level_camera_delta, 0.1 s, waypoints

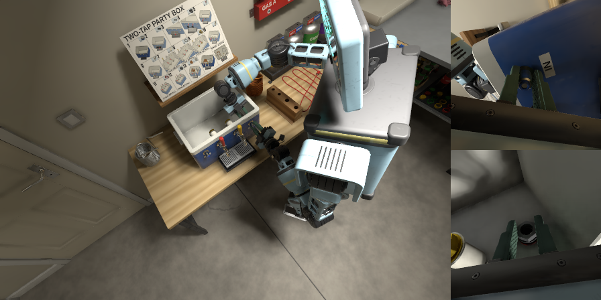R -39 920 680, 47 85 -24, 80 -29 52, 26. L 4 924 624, -53 2 85, -47 82 -32, 20. Base. Camera 1079, -14 87 46, 99 16 0

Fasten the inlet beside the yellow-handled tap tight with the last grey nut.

R500499500500500500474 L500500500489500517480 B500500500
